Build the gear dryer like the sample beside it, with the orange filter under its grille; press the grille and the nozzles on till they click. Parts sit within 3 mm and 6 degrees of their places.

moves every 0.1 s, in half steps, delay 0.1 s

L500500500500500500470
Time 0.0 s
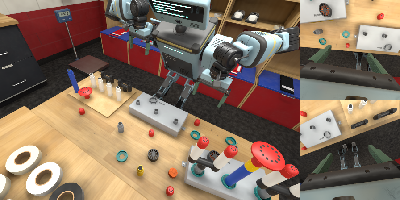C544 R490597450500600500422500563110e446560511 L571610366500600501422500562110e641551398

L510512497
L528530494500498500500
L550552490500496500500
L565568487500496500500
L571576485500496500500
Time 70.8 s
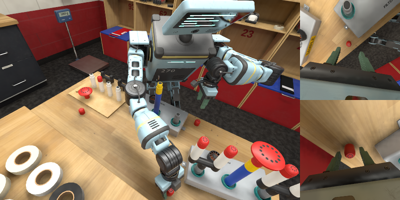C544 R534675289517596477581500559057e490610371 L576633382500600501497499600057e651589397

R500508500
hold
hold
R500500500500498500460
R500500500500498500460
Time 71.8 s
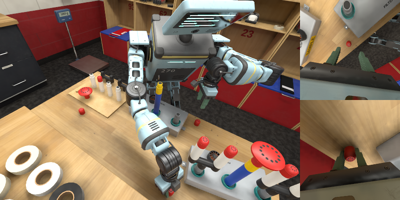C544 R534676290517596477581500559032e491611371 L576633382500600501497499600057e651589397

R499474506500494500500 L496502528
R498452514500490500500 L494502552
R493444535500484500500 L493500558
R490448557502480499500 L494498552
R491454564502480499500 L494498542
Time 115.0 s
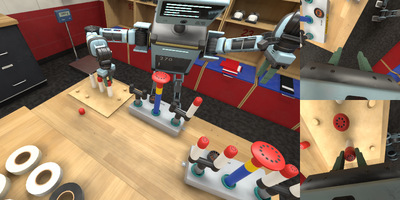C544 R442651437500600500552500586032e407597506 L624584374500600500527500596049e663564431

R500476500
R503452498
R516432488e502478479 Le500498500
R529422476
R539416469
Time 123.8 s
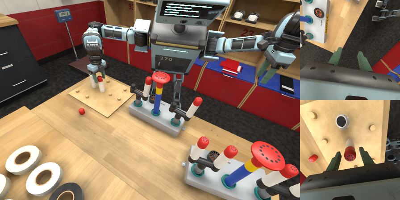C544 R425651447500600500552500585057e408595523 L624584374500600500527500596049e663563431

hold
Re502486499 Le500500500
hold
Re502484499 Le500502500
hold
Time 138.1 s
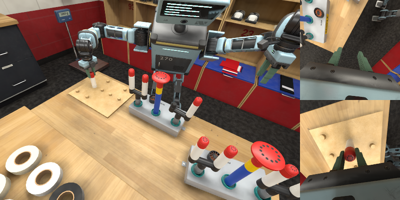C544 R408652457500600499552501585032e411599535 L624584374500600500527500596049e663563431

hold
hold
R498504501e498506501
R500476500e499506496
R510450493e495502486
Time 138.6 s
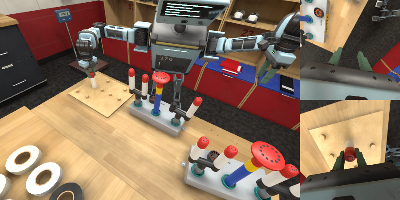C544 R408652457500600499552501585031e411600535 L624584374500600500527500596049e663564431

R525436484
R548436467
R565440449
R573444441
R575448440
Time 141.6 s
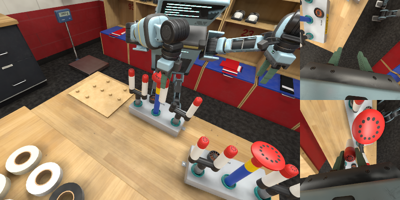C544 R525595370500600500552500585031e486566432 L624584374500600500527500596049e663563431

R542524546
R520514530
R508508514
R501502504
hold
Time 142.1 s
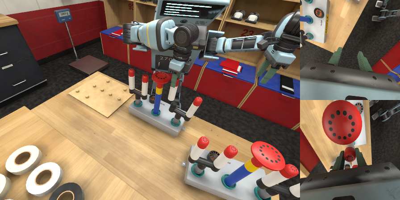C544 R535600380500600500552500585031e482566432 L624584374500600500527500596049e663563431

hold
hold
R500500500
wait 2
R518506487500500503500
R534514475
R532518479
R516518491
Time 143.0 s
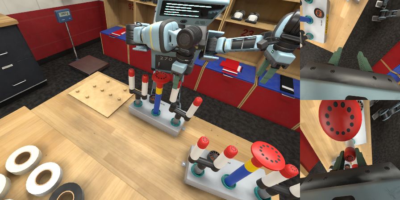C544 R539602377499600500552500585031e488567431 L624584374500600500527500596049e663563431

R503518498
R497520500
R495518504
R490516507
R487518510
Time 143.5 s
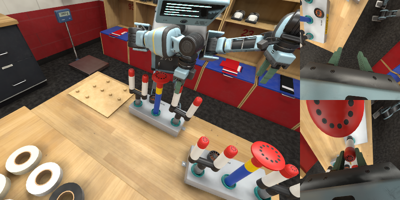C544 R540607376499600500552501585031e488570430 L624584374500600500527500596049e663563431

R486522508
R494522505
R498518501
hold
R500502500
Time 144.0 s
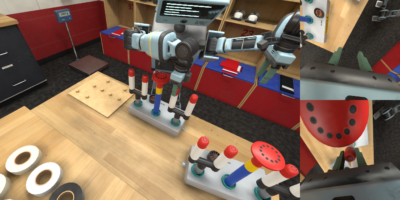C544 R538612378499600500552501585031e483572430 L624584374500600500527500596049e663563431

hold
hold
R500502500500500500518
R500500500
hold
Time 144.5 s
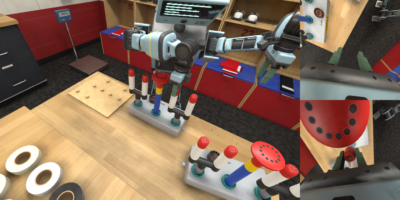C544 R538612378499600500552501585035e483572430 L624584374500600500527500596049e663563431

R500498500
R500494500
R500476500
R501456502
R507436510
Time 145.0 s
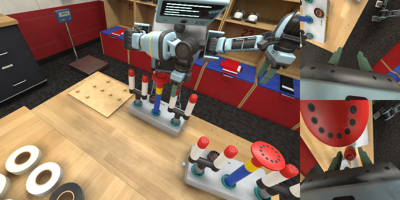C544 R538610378499600500552501585049e483571430 L624584374500600500527500596049e663563431

R516426521
R530434540
R546454558
R554474569
R558488571
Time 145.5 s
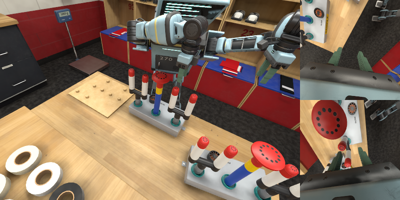C544 R544594386499600499552501585049e488563433 L624584374500600500527500596049e663563431

R551496559
R541498545
R525498527
R511500512502500499500
hold
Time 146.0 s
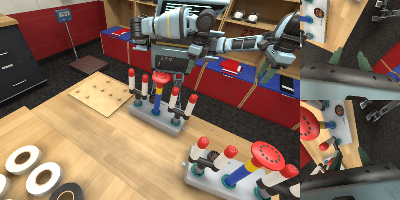C544 R556592400499600499552501585049e491560434 L624584374500600500527500596049e663563431

hold
hold
hold
hold
hold
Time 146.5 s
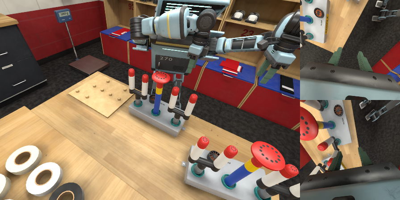C544 R556593401500600500552500585049e491560434 L624584374500600500527500596049e663563431

hold
hold
hold
hold
hold
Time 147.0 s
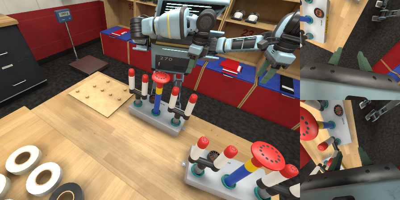C544 R556593401500600500552500585049e491560434 L624584374500600500527500596049e663563431

done
